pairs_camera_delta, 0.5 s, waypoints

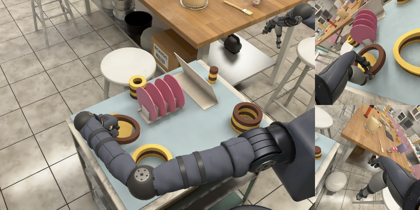R 530 -308 1456, 0 67 74, -31 -70 64, 96, tips 15 -12 123, 21 106 124, 4 106 125, -13 107 122, -28 104 102. L -181 124 1243, 0 68 74, -44 66 -61, 10, tips 15 -34 123, 23 -58 125, 6 -60 125, -10 -43 56, -22 -42 51. Base. Camera 1128, 0 -67 -74

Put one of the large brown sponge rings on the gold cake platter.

R: position x=+0 y=+0 z=+1 thumb thumb_x=+0 thumb_y=+0 thumb_z=+0 | L: position x=-34 y=-13 z=+47 rotation rx=+0.1 ry=-6.7 rz=-7.6 grip=-10 thumb thumb_x=+1 thumb_y=-12 thumb_z=-3 index index_x=-1 index_y=+8 index_z=-3 middle middle_x=+0 middle_y=+6 middle_z=-3 ring ring_x=+0 ring_y=+0 ring_z=+0 little little_x=+0 little_y=+0 little_z=+0 | base forward=+0 left=+0 turn_left=+0.0
